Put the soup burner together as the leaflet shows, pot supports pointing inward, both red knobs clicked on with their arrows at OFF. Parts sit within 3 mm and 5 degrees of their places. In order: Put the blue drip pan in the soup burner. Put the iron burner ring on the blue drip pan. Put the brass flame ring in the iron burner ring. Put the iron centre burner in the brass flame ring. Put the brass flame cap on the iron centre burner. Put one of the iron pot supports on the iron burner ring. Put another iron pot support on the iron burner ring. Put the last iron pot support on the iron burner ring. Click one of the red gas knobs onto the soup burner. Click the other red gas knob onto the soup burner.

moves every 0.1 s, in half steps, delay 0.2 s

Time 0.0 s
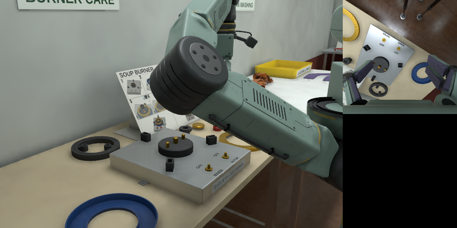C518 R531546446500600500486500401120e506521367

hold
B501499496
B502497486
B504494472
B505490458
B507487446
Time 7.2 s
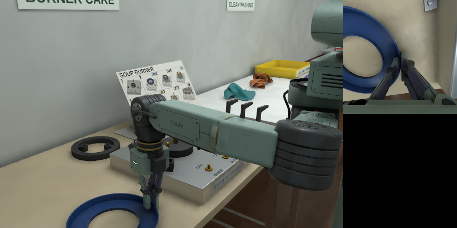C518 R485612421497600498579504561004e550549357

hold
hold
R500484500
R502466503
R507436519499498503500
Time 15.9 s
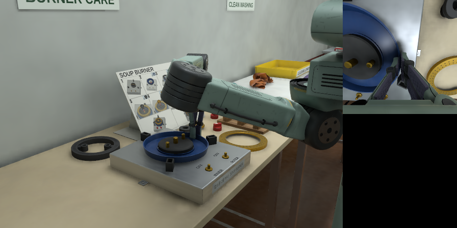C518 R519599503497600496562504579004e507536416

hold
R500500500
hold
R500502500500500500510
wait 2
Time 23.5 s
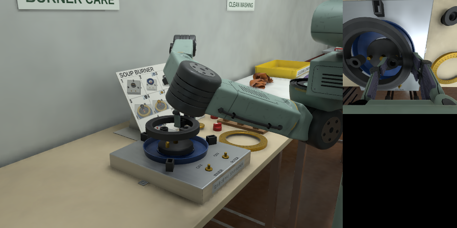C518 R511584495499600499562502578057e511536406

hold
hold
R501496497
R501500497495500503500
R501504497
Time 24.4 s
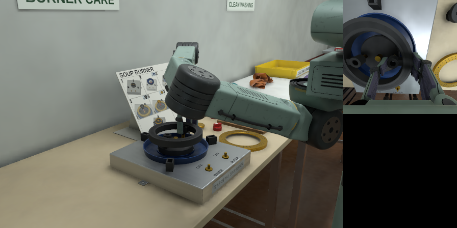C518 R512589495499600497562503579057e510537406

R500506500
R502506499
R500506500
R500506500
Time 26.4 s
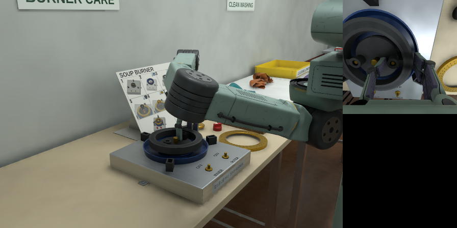C518 R512594495498600497562503579067e510538406

R580464533502544499500
R602508542501558497500
R611542546501568497500e472526572
R608554543501572497500e471536582
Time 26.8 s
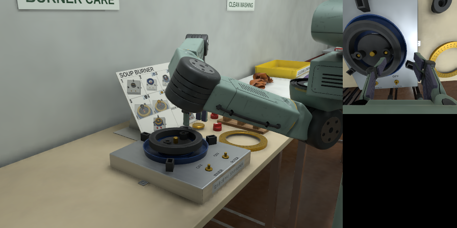C518 R524583499498600499578503562067e509534414

R608560541501574497500
R604560541501568497500
R593562536501558497500
R575558529501544497500
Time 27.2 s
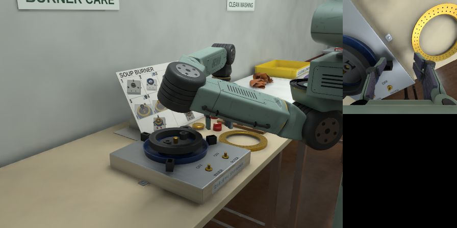C518 R544593507498600499597502522067e504539427

R547546518501528497500
R523532509501514497500
R507516503
R503506501502502499500
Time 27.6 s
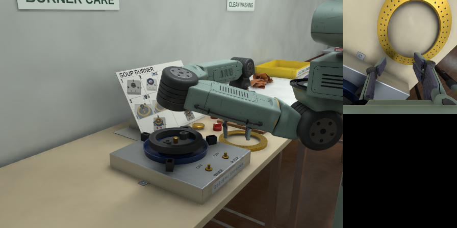C518 R560604513499600499599501489067e503544444

hold
hold
hold
B497495500
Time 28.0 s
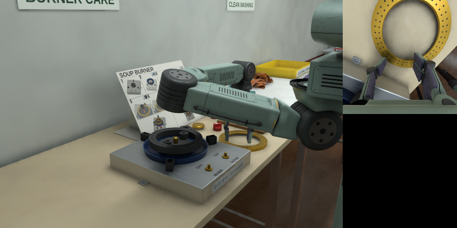C518 R561607514500600500599500486067e503545445

B492487500
B487477500
B483470500
B480465500
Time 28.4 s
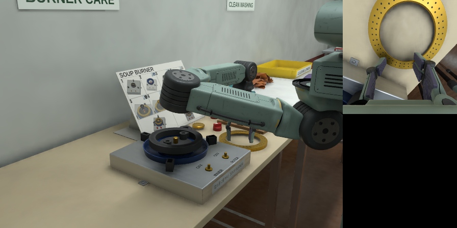C518 R566607515500600500599500486067e508546446

B479463500
B479465499
B482470499
B486476500
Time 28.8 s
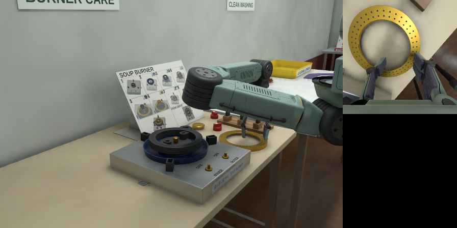C518 R580607521500600500599500486067e520546451

B492485500
hold
R497500499
hold
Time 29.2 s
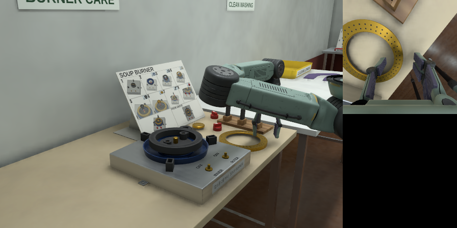C518 R590607525500600500599500486067e531545456

hold
hold
hold
R500502500500500500471
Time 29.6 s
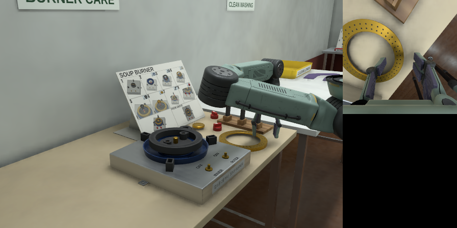C518 R589607525500600500599500486067e531546456

R500512500
R498522501
R497524499
R497520499500498500500
hold
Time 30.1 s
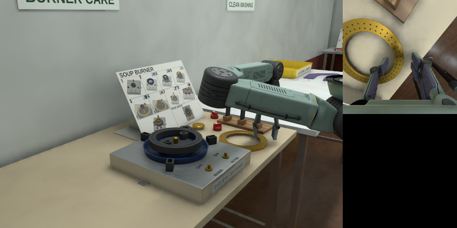C518 R589609525500600500599500486053e531547456

R500504500
hold
hold
R500500500500500500462
hold
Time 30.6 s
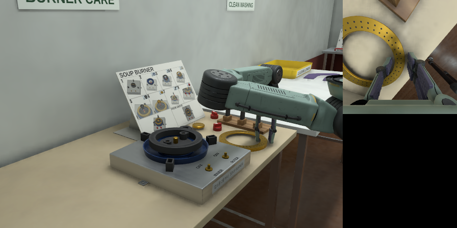C518 R589612525500600500599500487038e531548456

hold
hold
hold
hold
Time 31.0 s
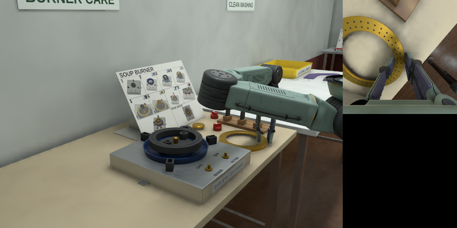C518 R589612525500600500599500487025e531548456

hold
hold
hold
hold
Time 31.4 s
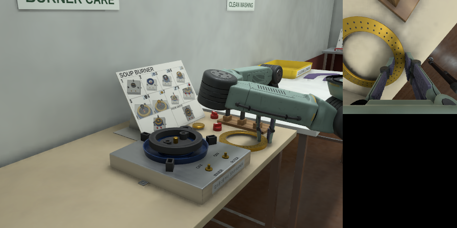C518 R589612525500600500599500486025e531548456

R500484500
R497464499
R487434494501498502500
R472410485501496502500
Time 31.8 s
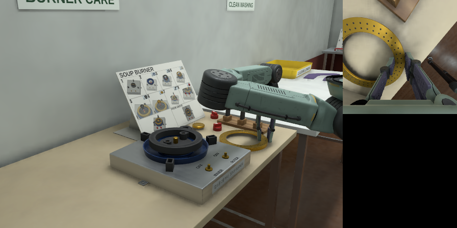C518 R589610525501600500599499487025e531548456

R448404469501494502500
R424412454499490503500
R405430444498488501500e509500405
R399448441498488501500e514504402
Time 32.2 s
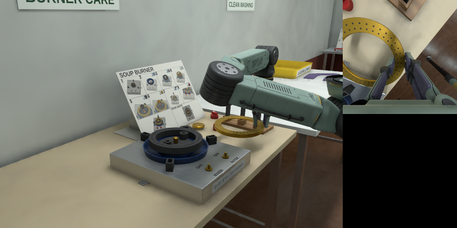C518 R578590519501600501600499492025e532541441

R391460436498488501500e530482394
R389468433498488504500e534480400
R390472434498488504500e534486415
R387476434499488503500e540480421
